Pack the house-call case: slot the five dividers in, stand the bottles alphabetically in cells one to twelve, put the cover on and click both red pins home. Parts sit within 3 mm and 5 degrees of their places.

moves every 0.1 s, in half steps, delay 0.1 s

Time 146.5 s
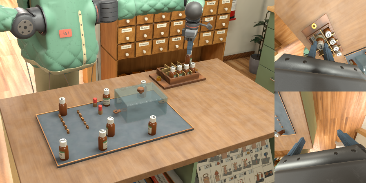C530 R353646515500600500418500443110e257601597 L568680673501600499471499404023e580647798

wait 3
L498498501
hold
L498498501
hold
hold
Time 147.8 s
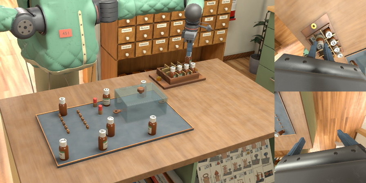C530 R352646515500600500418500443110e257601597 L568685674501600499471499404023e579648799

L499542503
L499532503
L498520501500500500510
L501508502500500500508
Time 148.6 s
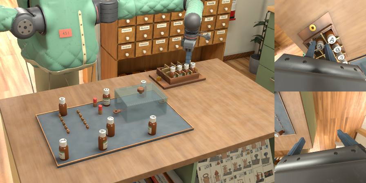C530 R352646515500600500418500443110e257601597 L568694674501600499471499404031e579649800

hold
L500486500
L498474501
L488466494e506490480
L480462485500500500509e512488470
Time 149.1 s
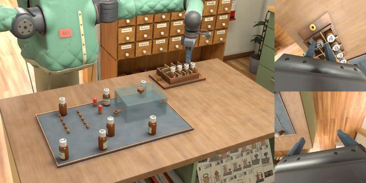C530 R352646515500600500418500443110e257601597 L567691673501600499471499404031e579649799

L468466475e517490456
L460472468e520492448
L451466462
L444460456
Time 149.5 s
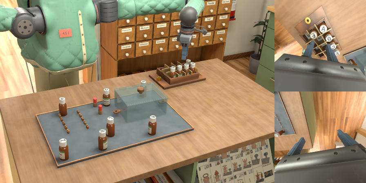C530 R352646515500600500418500443110e257601597 L559683666501600499471499404040e583646789

L433470448
L420482439
L414492430e524488382
L416496431e518484385
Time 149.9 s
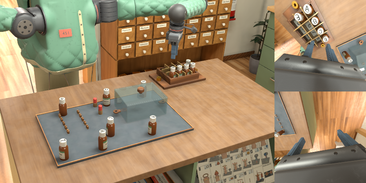C530 R352646515500600500418500443110e257601597 L542679653501600499471500404040e588643769

L414498432e513488379
L414498432e509490378
L414498432
L417498433
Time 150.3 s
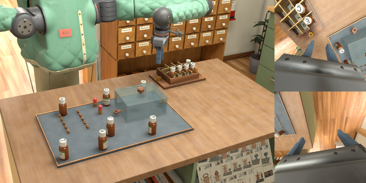C530 R352647514500600500418500443110e257601597 L524679637501600499471500404040e590640744

L414498430
L415500434e483488375
L415498434
L417498433
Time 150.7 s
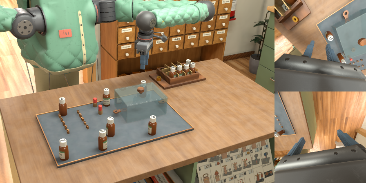C530 R352647514500600500418500443110e257601597 L507679624501600500471500404040e588639723

L414500432
L414504432e461498381
L418508435e459498391
L420512434499500503500e454502394
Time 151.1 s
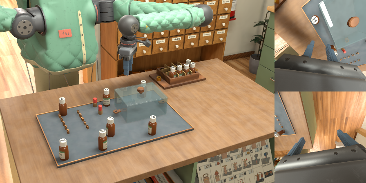C530 R352647514500600500418500443110e257601597 L489680608501600499471500404040e581637698

L431516444
L444520456
L451518463
L459512471
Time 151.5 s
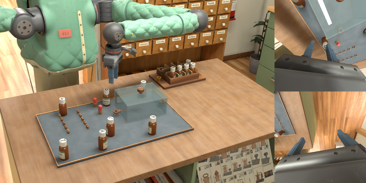C530 R352647514500600500418500443110e257601597 L475685596500600500471500404040e572638679

L471512476
L479516484
L490512494
L498506501
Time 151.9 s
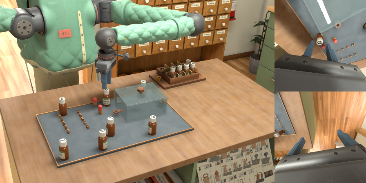C530 R352647514500600500418500443110e257601598 L469688591500600500471500404040e567640670

hold
hold
L499498503
hold
L501500502
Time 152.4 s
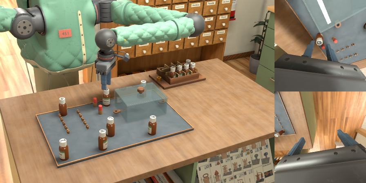C530 R352646515500600500418500443110e257601598 L468689591500600499471499404040e567640670

L502506504
L501516506
L501526506e498510496
L502528504e498510496
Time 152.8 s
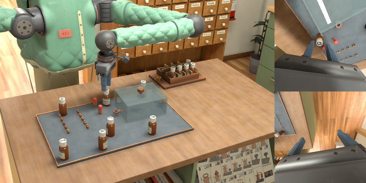C530 R352646515500600500418500443110e257601598 L468692592500600499471499404040e567642670

L501518502e497514495
L500510504e497514495
L500502504e497512495
Le494508492
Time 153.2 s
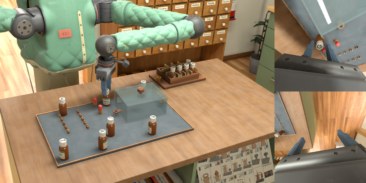C530 R352646514500600500418500443110e257601598 L469696592500600499471499404040e568644670

hold
L501498502500500500460
hold
hold
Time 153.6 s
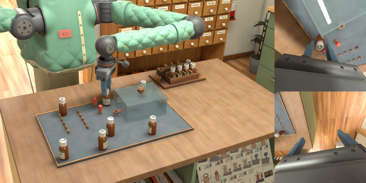C530 R352646514500600500418500443110e257601598 L469696592500600499471499404026e567643670

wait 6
L502496504
hold
hold
hold
